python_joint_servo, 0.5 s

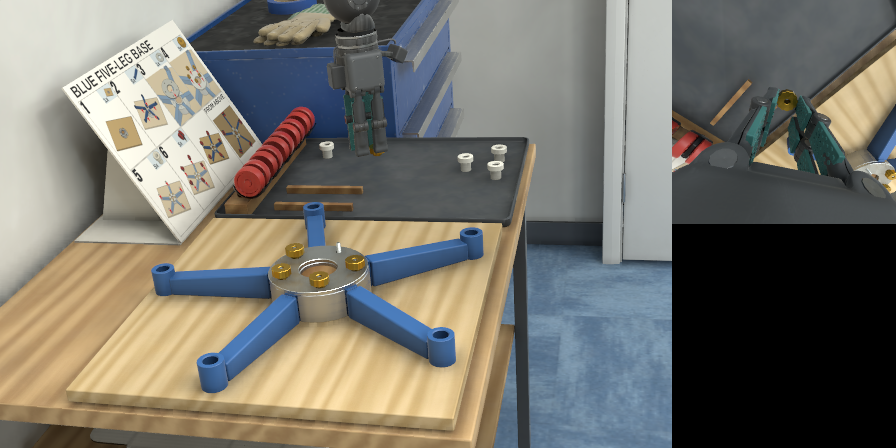R joints 137 39 13 105 -52 -47 1, 710 -394 124, -2 4 -100, -40 92 5, 25. Torso joints 622. Base. Camera 481 1058 657, 18 -89 -42, -98 -15 -10
arm.servo_j([2.396, 0.676, 0.229, 1.824, -0.901, -0.821, 0.012])
arm.gripper.move(0.025)
torso.move(0.622)
base.move(0.000, 0.000, 0.000)

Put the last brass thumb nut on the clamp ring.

arm.servo_j([2.305, 0.714, 0.459, 1.850, -1.060, -0.978, -0.865])
arm.gripper.move(0.000)
